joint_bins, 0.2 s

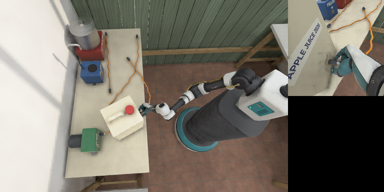R joints 11 27 82 -15 -69 134, 504 -534 882, 71 -11 -70, -34 -91 -21, 19, tips 15 23 124, 15 71 125, 6 43 74, -10 40 64, -21 39 58. Torso joints 396. Base. Camera 702 -328 2021, -26 -24 -93, -70 71 2

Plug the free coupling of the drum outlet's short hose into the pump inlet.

127 129 132 130 125 127 53 129 127 128 128 129 128 128 128 128 128 128 128 128 128 128 128 128 128 128
